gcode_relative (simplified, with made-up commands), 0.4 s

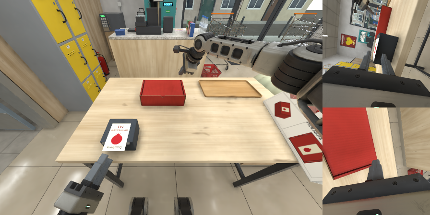R 688 -112 148, 48 25 -84, 87 0 50, 0. L 245 178 74, 97 -26 0, 0 0 -100, 30. Base. Head 0 45. Camera 121 0 439, 71 0 -71, 0 -100 0

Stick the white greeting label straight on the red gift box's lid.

T1 G91 G1 X0.0 Y0.0 Z0.0 A0.0 B0.0 C0.0 S0.1
T2 G91 G1 X22.1 Y-5.9 Z0.8
